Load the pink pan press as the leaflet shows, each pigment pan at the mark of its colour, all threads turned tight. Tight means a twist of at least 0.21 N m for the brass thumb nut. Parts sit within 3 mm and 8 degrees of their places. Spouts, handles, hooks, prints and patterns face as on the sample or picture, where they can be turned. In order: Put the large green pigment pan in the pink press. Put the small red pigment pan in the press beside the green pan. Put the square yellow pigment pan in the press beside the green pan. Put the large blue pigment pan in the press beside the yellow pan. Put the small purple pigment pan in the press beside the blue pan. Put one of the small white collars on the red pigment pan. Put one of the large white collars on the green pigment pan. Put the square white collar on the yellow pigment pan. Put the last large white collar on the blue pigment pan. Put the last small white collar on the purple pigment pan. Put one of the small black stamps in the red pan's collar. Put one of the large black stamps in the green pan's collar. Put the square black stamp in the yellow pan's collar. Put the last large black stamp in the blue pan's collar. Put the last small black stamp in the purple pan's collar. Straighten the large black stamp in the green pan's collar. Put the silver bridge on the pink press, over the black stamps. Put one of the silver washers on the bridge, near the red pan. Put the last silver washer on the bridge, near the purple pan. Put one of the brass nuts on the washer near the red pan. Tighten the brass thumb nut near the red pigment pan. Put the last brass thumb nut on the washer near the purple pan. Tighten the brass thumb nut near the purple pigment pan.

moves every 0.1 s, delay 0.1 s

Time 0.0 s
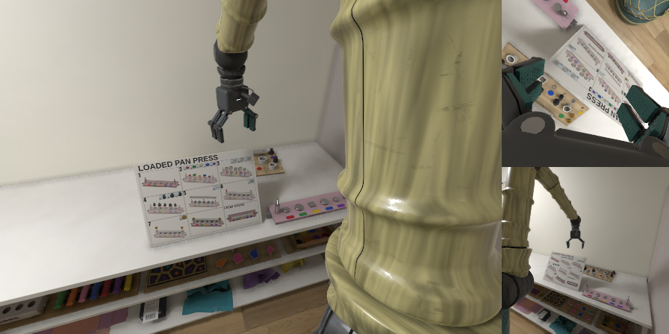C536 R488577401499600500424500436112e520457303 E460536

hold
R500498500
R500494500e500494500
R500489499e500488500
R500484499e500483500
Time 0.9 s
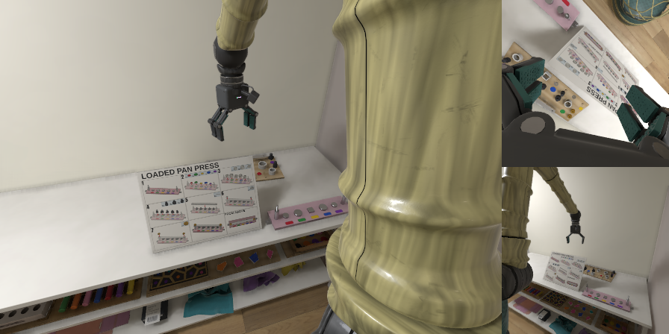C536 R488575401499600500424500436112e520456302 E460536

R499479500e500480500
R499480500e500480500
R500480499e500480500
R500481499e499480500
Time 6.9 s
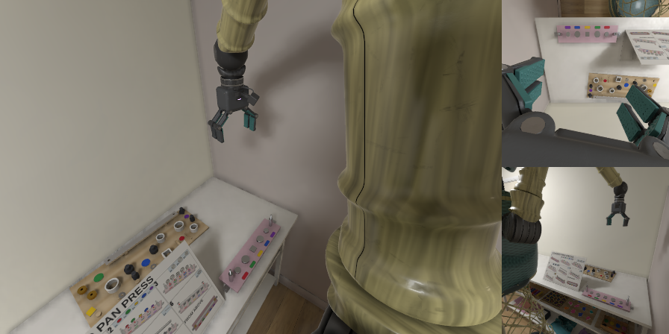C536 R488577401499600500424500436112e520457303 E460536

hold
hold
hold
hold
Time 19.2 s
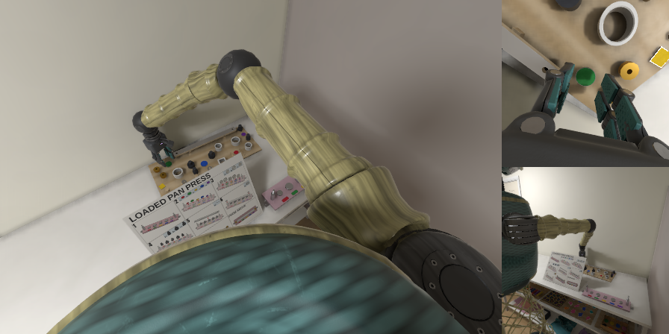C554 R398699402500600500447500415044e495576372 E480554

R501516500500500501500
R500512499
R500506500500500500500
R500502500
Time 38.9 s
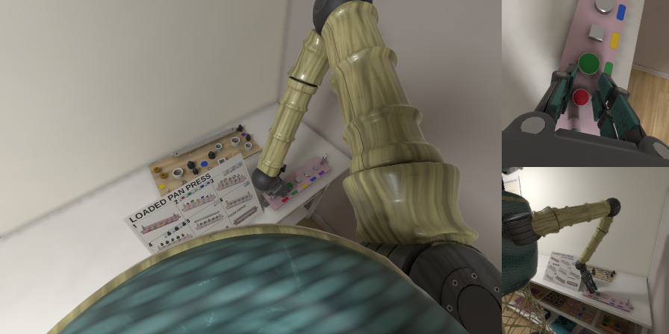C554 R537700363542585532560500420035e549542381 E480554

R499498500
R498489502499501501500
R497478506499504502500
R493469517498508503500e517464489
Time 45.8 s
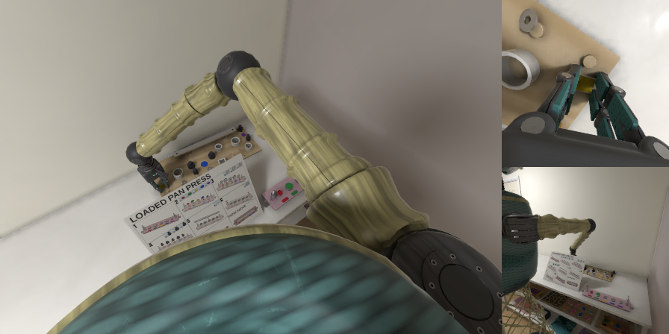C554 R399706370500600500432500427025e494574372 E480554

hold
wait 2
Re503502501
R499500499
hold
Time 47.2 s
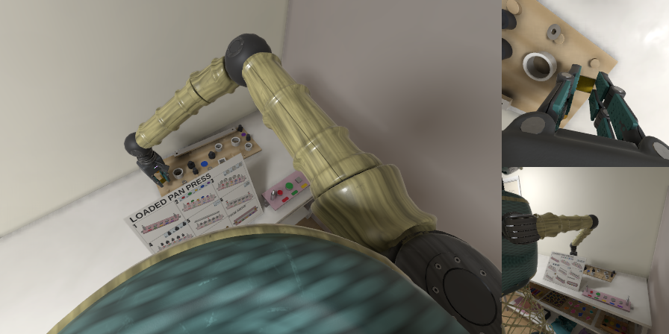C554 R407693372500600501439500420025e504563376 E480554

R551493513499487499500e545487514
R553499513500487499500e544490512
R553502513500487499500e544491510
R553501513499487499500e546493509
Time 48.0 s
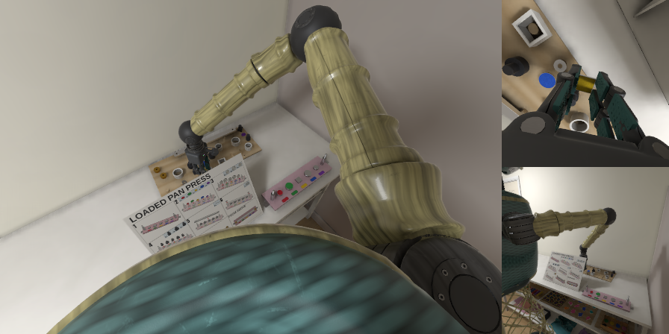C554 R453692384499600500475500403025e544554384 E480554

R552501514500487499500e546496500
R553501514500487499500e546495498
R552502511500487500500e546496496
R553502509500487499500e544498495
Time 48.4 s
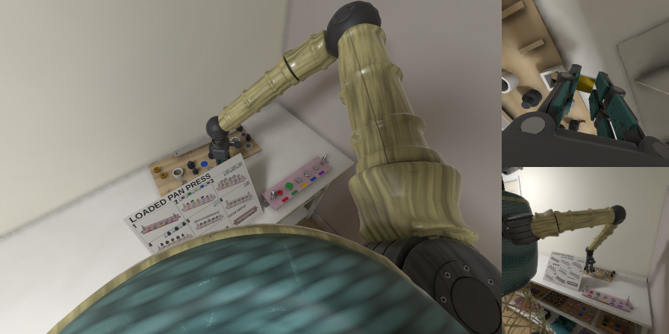C554 R477693390499600500495500400025e565553383 E480554

R553501507500487499500e544497493
R554502503500487499500e546494490
R553502499500488500500e546495488
R554501496500487500500e547496486
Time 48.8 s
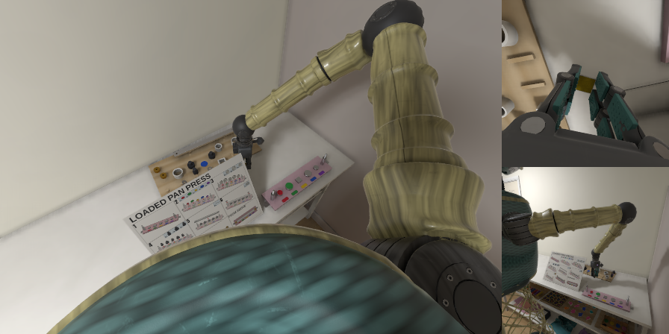C554 R500693392499600500515500401025e586551379 E480554

R554501493500487499500e545496485
R553502490499487499500e543497483
R552501489500487499500e545497480
R552502487500487499500e545498478
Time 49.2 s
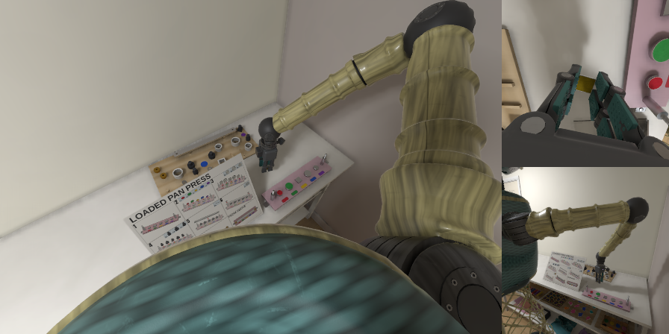C554 R524694389499600500535500406025e606550371 E480554

R553502486500487499500e544498476
R552503484500487499500e544499474
R549506484500488499500e541501474
R545509486500489499500e535503476
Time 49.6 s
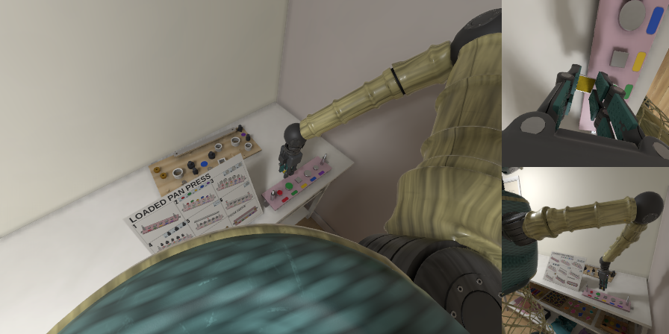C554 R547696382500600500552501415025e626550360 E480554

R533513489499491499500e523506484
R517514495500494500500
R506510498500497499500
R501503499
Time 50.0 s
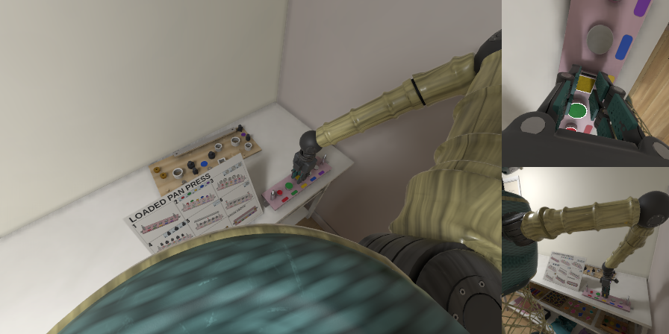C554 R557701379500600500560500420025e632553355 E480554

hold
hold
hold
hold
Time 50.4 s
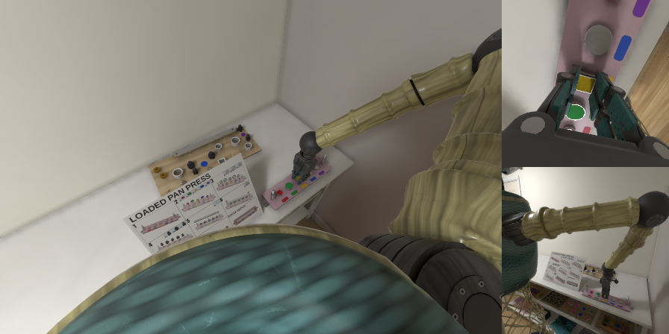C554 R557701379500600500561500420025e632552356 E480554

hold
R498499500
hold
hold
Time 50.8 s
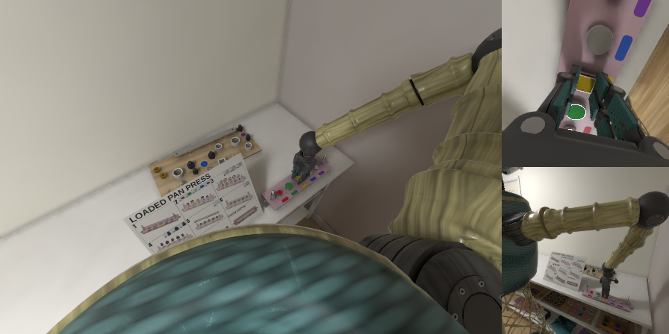C554 R557701379500600500560500420025e632552356 E480554

R500500500
hold
R500500500
R500502500
R500503499
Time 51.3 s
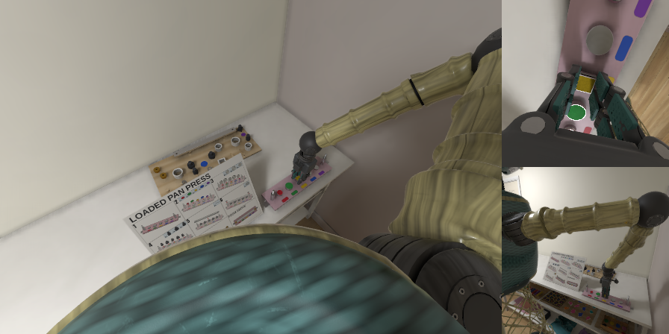C554 R557701380500600500560500420025e631553356 E480554

R500503499
hold
R500499500
hold
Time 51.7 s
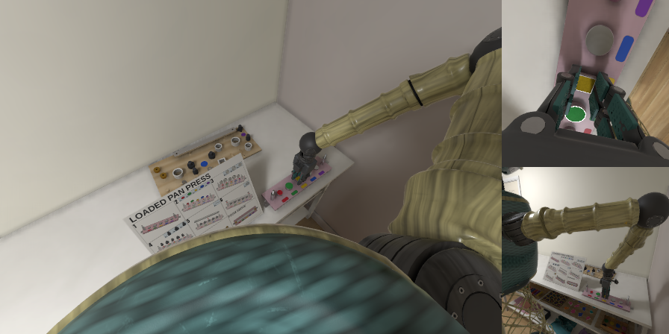C554 R557702379500600500560500420025e631553356 E480554

R499500500
R499500499
hold
hold
R499499500500500501510
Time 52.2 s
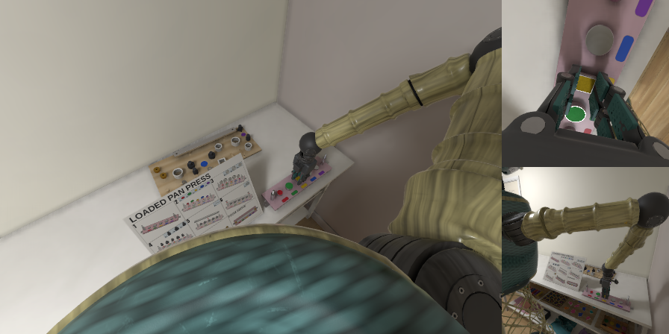C554 R557702379500600500560500420025e631553356 E480554

R499498500
R497492501500502500500
R491485502500504500500
R476484505500508500500
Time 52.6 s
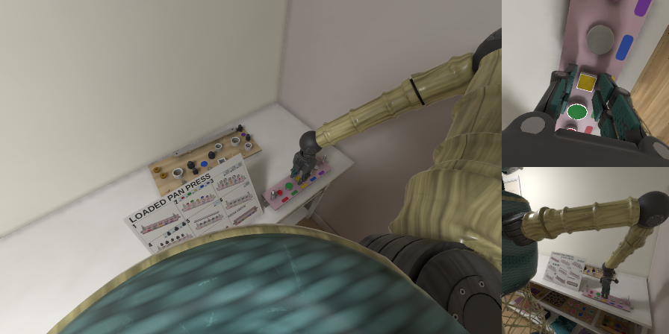C554 R555699380499600500558500419035e631551355 E480554

R462487509500511499500e474494519
R452492512500513499500e462498526
R448496513500514500506e458500527
R448497512500514501500e457502525
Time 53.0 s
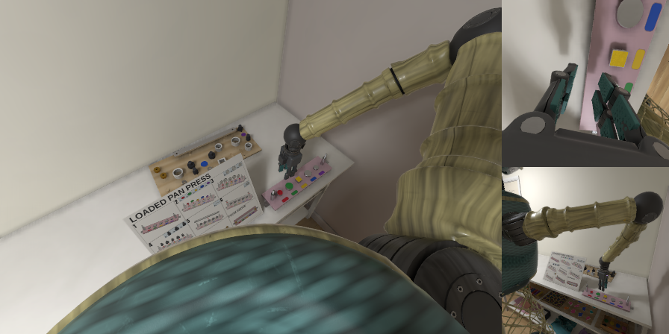C554 R536695384500600500542500409039e616550366 E480554

R448496512500515501500e457502523
R449496511500515501500e459502520
R448496512500515500500e457503519
R448496512500514500500e456504517
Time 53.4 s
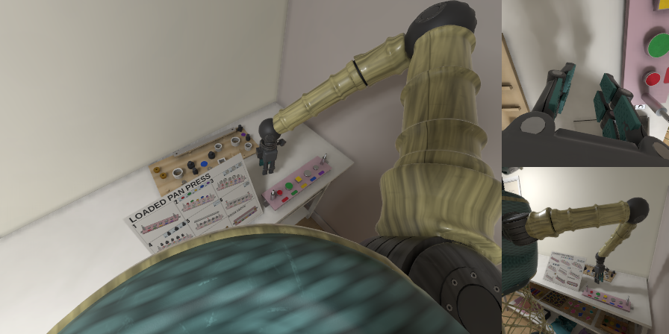C554 R513694390500600500520500402041e597551375 E480554

R447495511501514501500e456504515
R448495511501514501500e459502512
R449495510500514501500e457505511
R448495510500515500500e458504509
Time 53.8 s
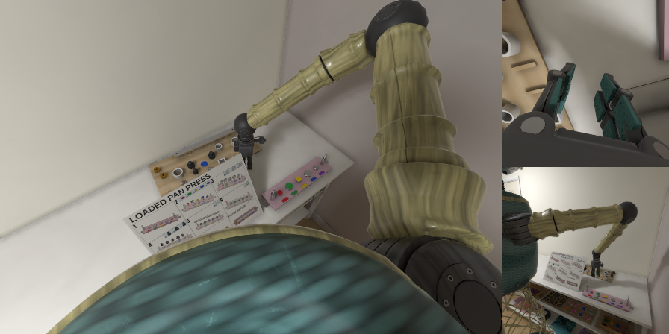C554 R490692395500600500498500400041e577552381 E480554

R447496511501515500500e456505508
R447497510501514500500e457505506
R448496510500514501500e456506505
R448497509500515501500e457507503
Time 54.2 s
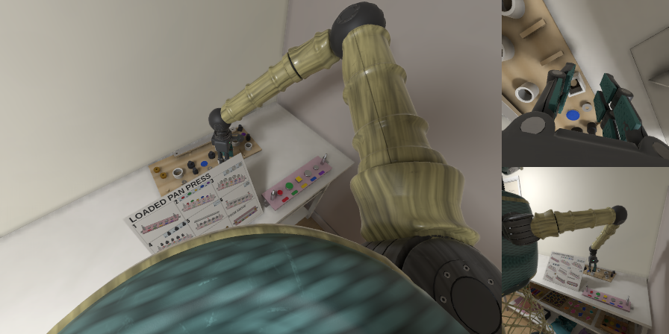C554 R467690399500600500476500403041e558555384 E480554

R449497509501515501500e457507501
R452502508501513500500e459511500
R457506508500512500500e462513499
R473512505500508501500e474515500
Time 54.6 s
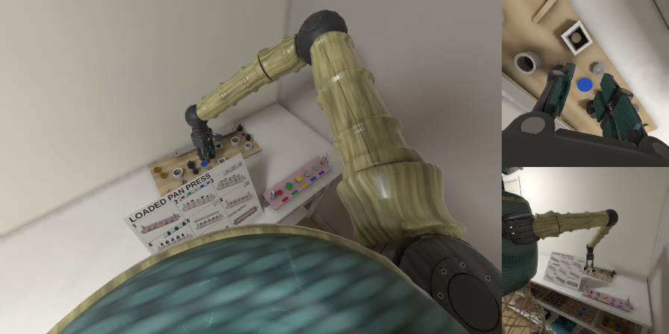C554 R446691403501600500456500410041e539559384 E480554

R488514502501504501500e487512500
R498509501501502501500
hold
R500499500
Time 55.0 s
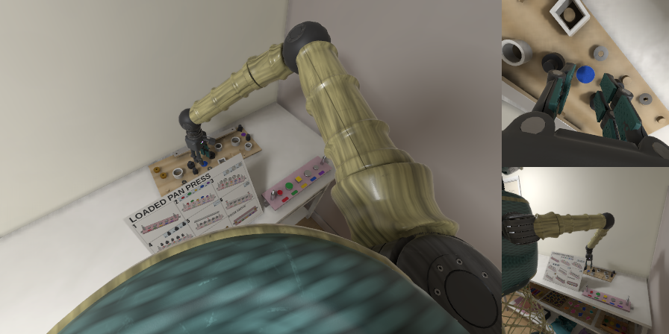C554 R442695403500600500452500412041e536563384 E480554

hold
hold
hold
hold
R501500499
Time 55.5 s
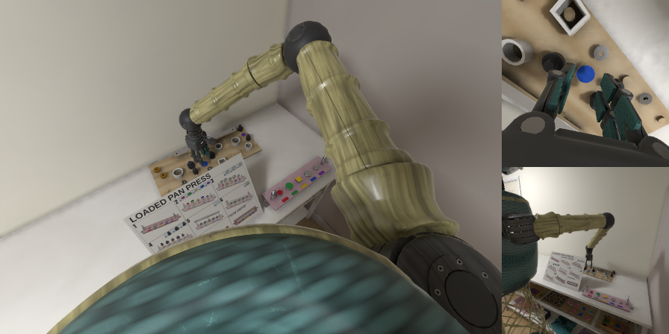C554 R442695403499600500452500412041e536563384 E480554

hold
hold
hold
R500504500
R499509500
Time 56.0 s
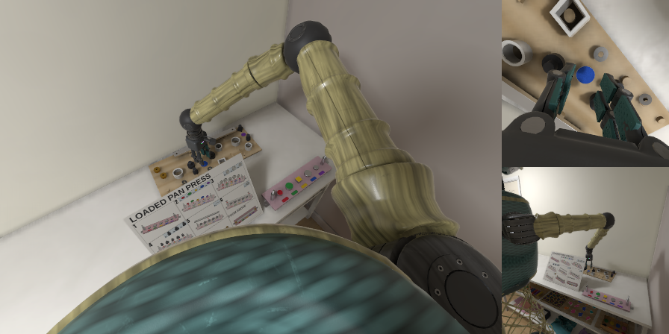C554 R443695403499600500452500412041e536563384 E480554

R499514499
R500516500
R501516500
R500514500e497511500
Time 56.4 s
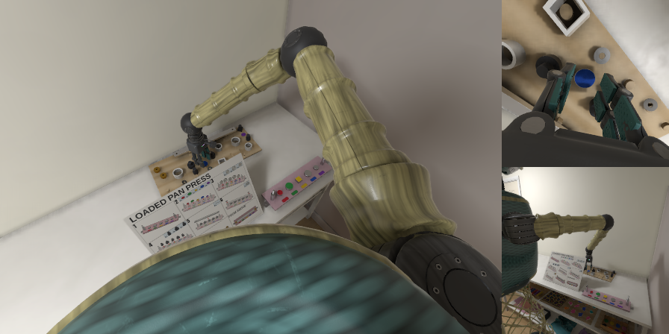C554 R443702403500600500452500412041e534567384 E480554

R500510500e499510501
R500506500
R500502500
hold
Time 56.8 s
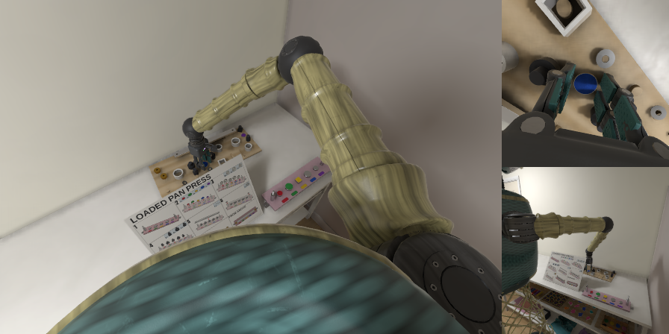C554 R443707403500600500452500412041e533572384 E480554

R500500500
R500500500500500499488
R500500500
hold
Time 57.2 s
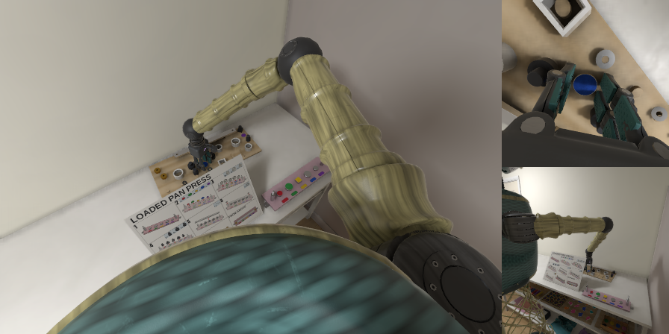C554 R443707403500600500452500412033e533571384 E480554

hold
hold
R500500500500500500493
R500500500500500500504
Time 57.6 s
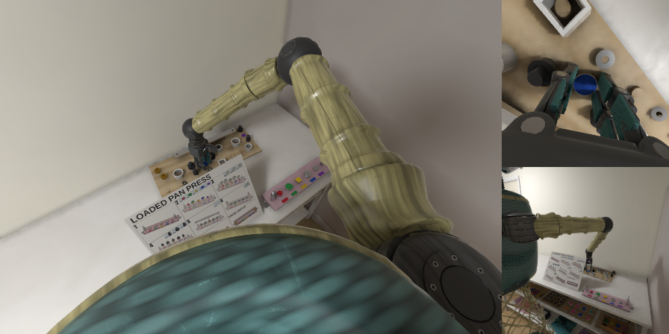C554 R443707403500600500452500412033e533571384 E480554

hold
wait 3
R500489500
R501478500
R509471499500498500500e516479501
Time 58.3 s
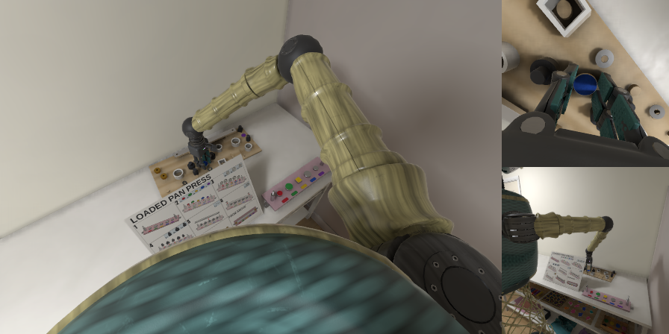C554 R443702403500600500452500412033e534568384 E480554

R519472497500495500500e526477501
R534477496500491500500e536478501
R547485494499488500500e546481500
R553494493499486500500e549486499
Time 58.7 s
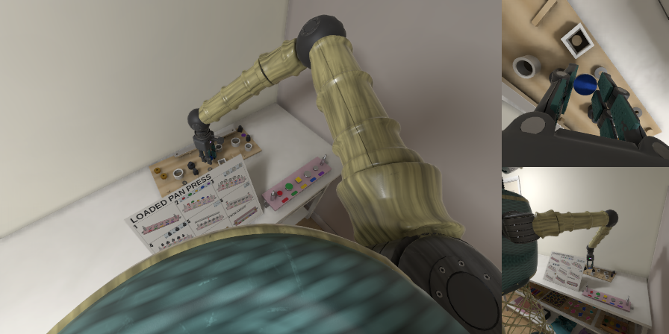C554 R457692401499600500464500407033e549558384 E480554

R555499494500486499500e546492498
R554502493500486499500e546492496
R554503493499486499500e547493494
R554502493499486500500e548494492
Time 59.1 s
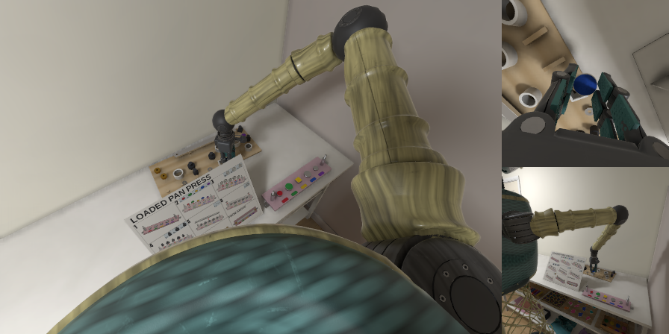C554 R481693399500600500485500401033e570555383 E480554

R555502493500486500500e548495490
R554502494500486499500e544496489
R554502494500486499500e544496487
R554502493500486499500e544497485
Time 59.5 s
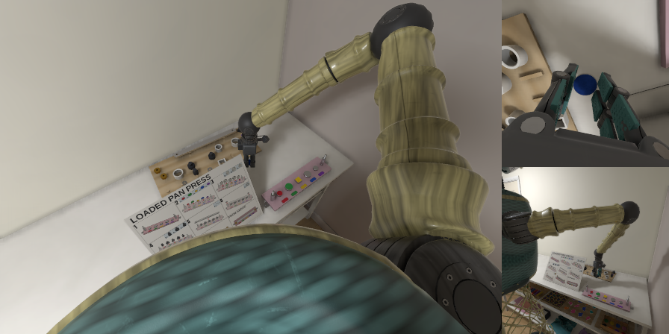C554 R505694396499600500507500400033e590553378 E480554

R554502493500486499500e547496482
R554502493500486499500e544498481
R553502493500486499500e544499479
R553502493499486499500e546500476
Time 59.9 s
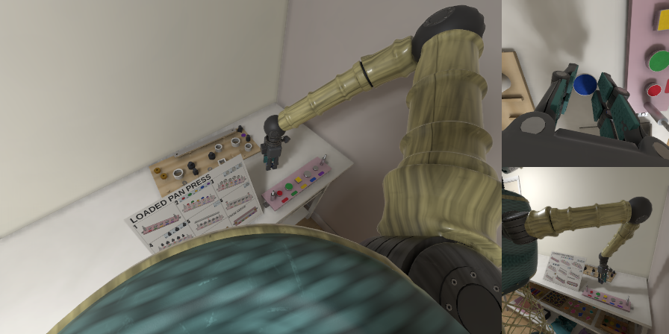C554 R529695393499600500528501404033e611552369 E480554

R555502493500485499500
R555503493500486500500
R554504493500486500500e542503470
R552507493500486499500e538506471
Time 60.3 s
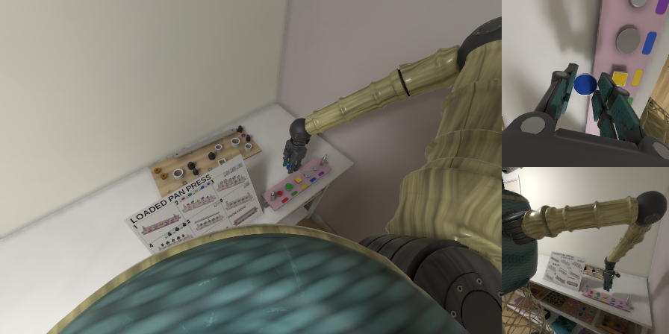C554 R553696391499600500548501412033e631552356 E480554

R548510494500487499500e532508474
R533513496500491499500e518508485
R519514498500495499500e508508494
R507509500
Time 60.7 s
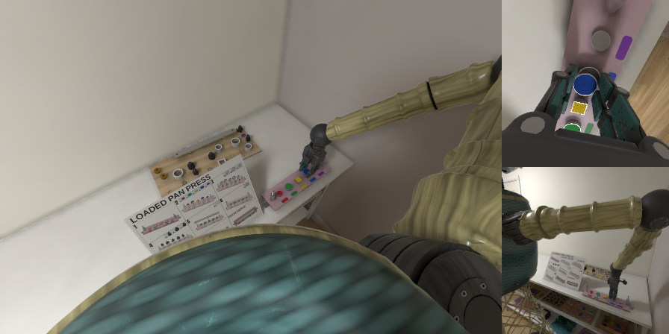C554 R569702389499600500560500420033e640556349 E480554

hold
hold
hold
hold
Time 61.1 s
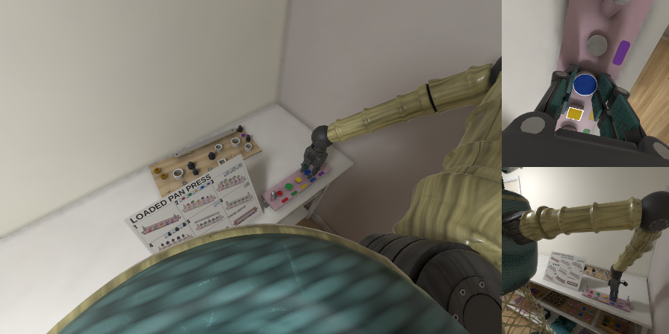C554 R569703389500600500561500420033e641556349 E480554

hold
R498499499
R498499499
hold
hold
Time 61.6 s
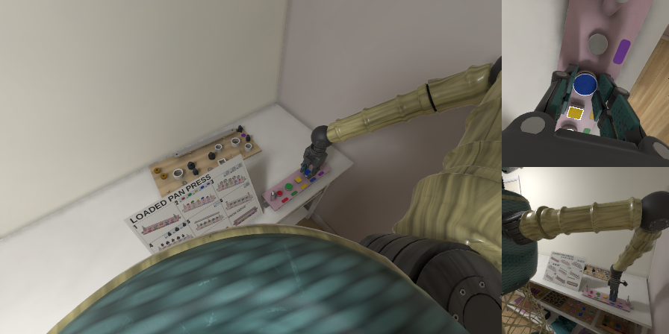C554 R569703389500600500561500420033e640556349 E480554

hold
R500502500
R500503500
R499503499
hold
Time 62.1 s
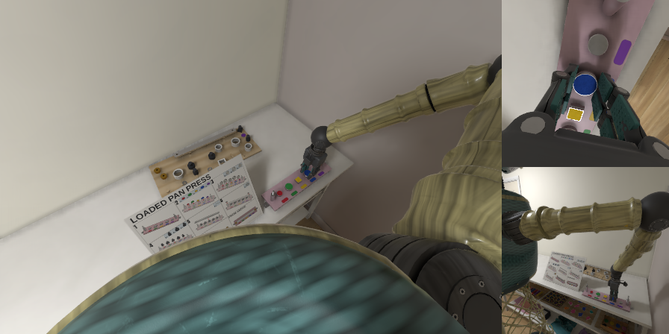C554 R569704389500600500560500420033e640556350 E480554

hold
hold
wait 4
R500499500500500500510
hold
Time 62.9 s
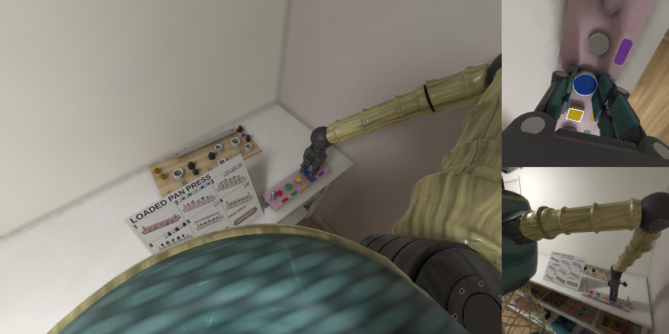C554 R569704389500600500561500420036e640556350 E480554

hold
hold
hold
R496495502500499500500
R492488505500496500500
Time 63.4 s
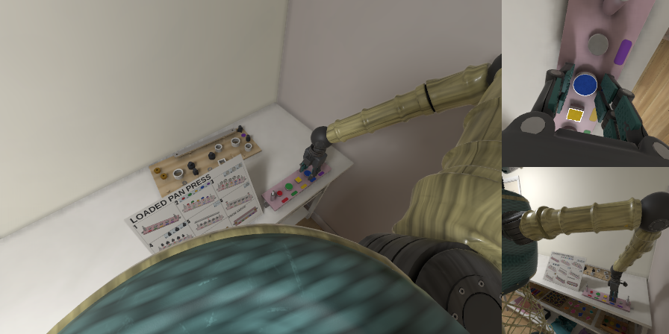C554 R569703389500600500561500420043e640556350 E480554

R484485513500492500500
R474486521500487499500e476490519
R467489527500484499500e469491524
R466493528500483500490e466494525
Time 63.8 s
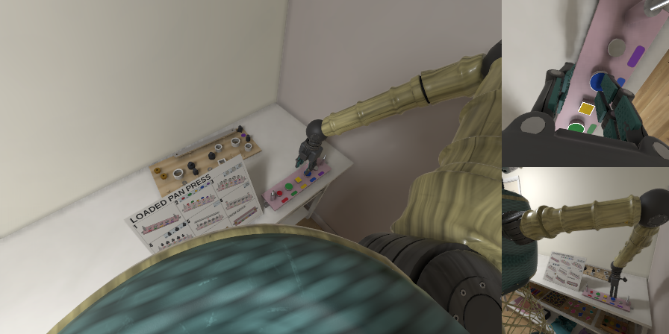C554 R560698396500600500572500431043e630552357 E480554

R466495528500483500500e466497524
R465495528500482500500e467499522
R465496528500482500500e468502520
R466496528500483500500e469502518
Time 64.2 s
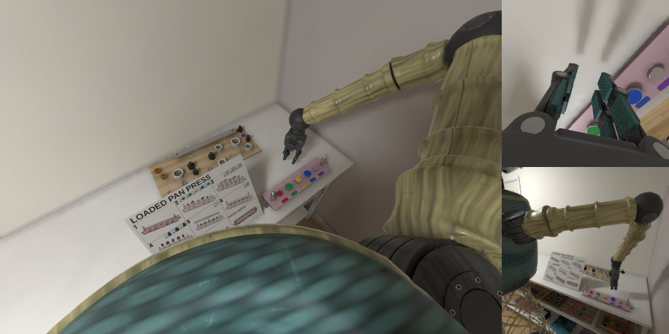C554 R545696408500600499588499452033e615552367 E480554

R466496529501483500500e470505517
R466496528501483500500
R465496528501482500500
R465496528500482500500e470509514
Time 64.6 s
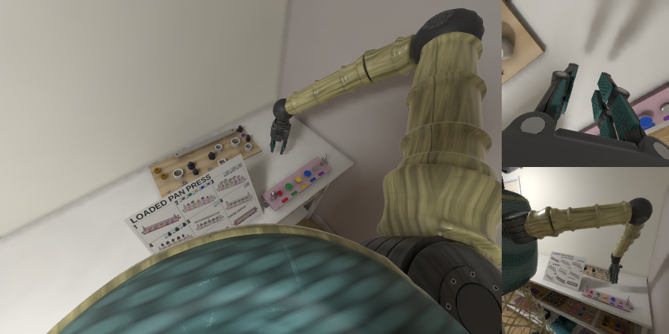C554 R530694421500600500597499477033e601554374 E480554

R466497528500483500500e471512513
R466497528501483501500e473511511
R466496528501483501500e470510511
R466496528500483500500e469511510
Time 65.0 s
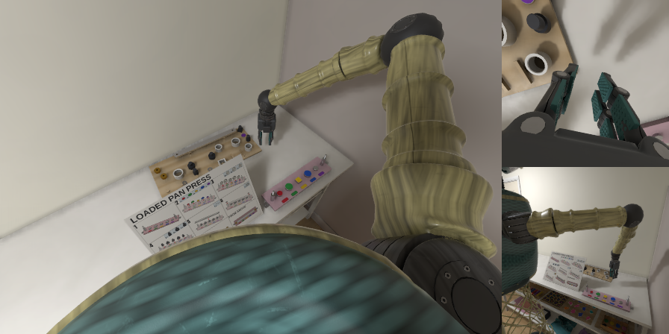C554 R515693433500600499600500504033e588559379 E480554

R466497528500483500500e470514509
R466498528501483500500e469517509
R466500528501483500500
R468504526501484500500
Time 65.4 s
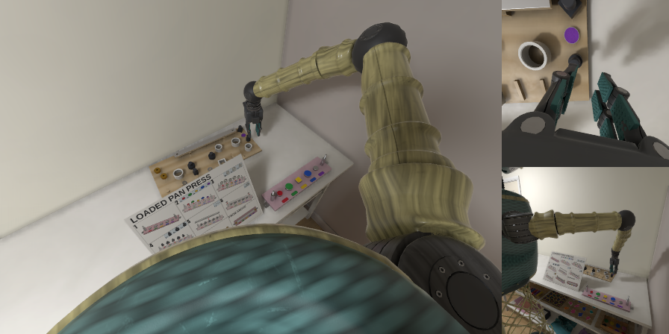C554 R500692446500600499595500530033e573566383 E480554

R475509521501487500500
R484512513501491500500
R493510506
R498504502501499500500
